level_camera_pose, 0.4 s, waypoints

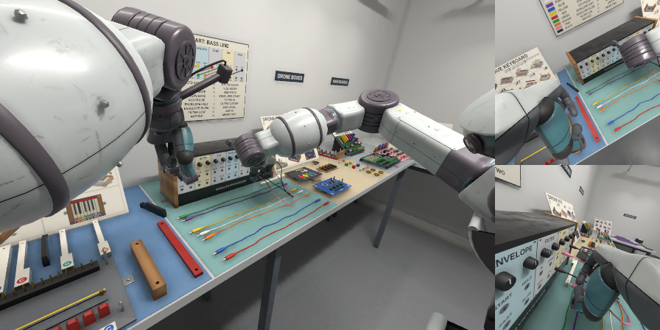R 78 380 836, -5 92 39, 72 -23 65, 0, tips 24 45 134, 27 68 136, 9 56 78. L -116 210 415, 26 96 -6, 58 -21 -79, 8, tips 24 -38 133, 26 -79 135, 8 -54 93. Base. Camera 450, 3 36 93, 100 -7 0
R519595459495592539572477565000t500500500i500500500m500500500 L471552354526596494558479421008t500500500i500500500m500500500 B500500500

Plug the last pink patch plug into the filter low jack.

R516596464497592540574475562000t501511494i502489494
